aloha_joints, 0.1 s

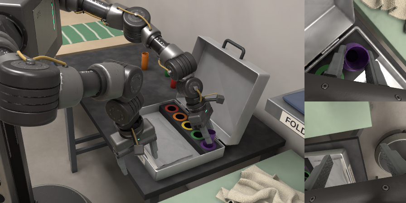R joints 113 59 -123 123 -62 -3 30, 466 -358 193, 19 11 -97, -84 -50 -23, 85. L joints 82 -17 -118 35 -43 -2 -53, 710 -82 76, 46 -19 -87, -39 -92 0, 32. Torso joints 801. Base. Camera 486 -1074 863, 1 84 -55, 100 3 6
[1.426, -0.291, -2.067, 0.615, -0.758, -0.028, -0.924, 0.29, 1.979, 1.026, -2.143, 2.146, -1.082, -0.060, 0.532, 0.77, 0.801, 0.000, 0.000, 0.000]

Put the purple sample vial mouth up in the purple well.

[1.428, -0.286, -2.065, 0.626, -0.758, -0.034, -0.921, 0.42, 1.979, 1.026, -2.143, 2.146, -1.082, -0.060, 0.532, 0.77, 0.801, 0.000, 0.000, 0.000]
